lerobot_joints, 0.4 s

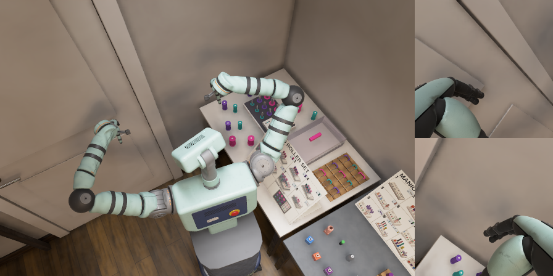R joints 132 74 -74 112 -118 113 -148, 422 -146 470, 0 0 -100, 100 0 0, 81, tips 13 -10 103, 18 89 104, 3 89 105. L joints 12 128 13 115 128 -67 56, 441 332 373, 0 0 -100, -100 0 0, 81, tips 13 10 103, 18 -89 104, 3 -90 105. Torso joints 235. Base. Camera -431 65 1617, 49 -8 -87, -30 -95 -8
{"right_j1.pos": 132.3, "right_j2.pos": 73.6, "right_j3.pos": -74.1, "right_j4.pos": 112.4, "right_j5.pos": -117.6, "right_j6.pos": 113.0, "right_j7.pos": -148.0, "right_grip.pos": 100, "right_thumb_x.pos": 12.6, "right_thumb_y.pos": -10.3, "right_thumb_z.pos": 103.3, "right_index_x.pos": 17.8, "right_index_y.pos": 89.0, "right_index_z.pos": 104.3, "right_middle_x.pos": 3.4, "right_middle_y.pos": 89.5, "right_middle_z.pos": 105.3, "left_j1.pos": 11.9, "left_j2.pos": 128.2, "left_j3.pos": 13.5, "left_j4.pos": 114.8, "left_j5.pos": 127.9, "left_j6.pos": -66.9, "left_j7.pos": 56.0, "left_grip.pos": 100, "left_thumb_x.pos": 12.7, "left_thumb_y.pos": 10.4, "left_thumb_z.pos": 103.3, "left_index_x.pos": 17.8, "left_index_y.pos": -89.1, "left_index_z.pos": 104.2, "left_middle_x.pos": 3.4, "left_middle_y.pos": -89.6, "left_middle_z.pos": 105.2, "t1.pos": 235.3, "forward.pos": 0.0, "left.pos": 0.0, "turn_left.pos": 0.0}

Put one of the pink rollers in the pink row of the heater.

{"right_j1.pos": 132.2, "right_j2.pos": 73.6, "right_j3.pos": -74.1, "right_j4.pos": 112.4, "right_j5.pos": -117.6, "right_j6.pos": 112.9, "right_j7.pos": -148.0, "right_grip.pos": 100, "right_thumb_x.pos": 12.6, "right_thumb_y.pos": -10.2, "right_thumb_z.pos": 103.3, "right_index_x.pos": 17.8, "right_index_y.pos": 89.0, "right_index_z.pos": 104.3, "right_middle_x.pos": 3.4, "right_middle_y.pos": 89.4, "right_middle_z.pos": 105.3, "left_j1.pos": 11.8, "left_j2.pos": 128.3, "left_j3.pos": 13.5, "left_j4.pos": 114.7, "left_j5.pos": 128.0, "left_j6.pos": -66.9, "left_j7.pos": 56.0, "left_grip.pos": 100, "left_thumb_x.pos": 12.7, "left_thumb_y.pos": 10.4, "left_thumb_z.pos": 103.3, "left_index_x.pos": 17.8, "left_index_y.pos": -89.1, "left_index_z.pos": 104.2, "left_middle_x.pos": 3.4, "left_middle_y.pos": -89.6, "left_middle_z.pos": 105.2, "t1.pos": 235.3, "forward.pos": 2.1, "left.pos": -1.0, "turn_left.pos": 1.0}
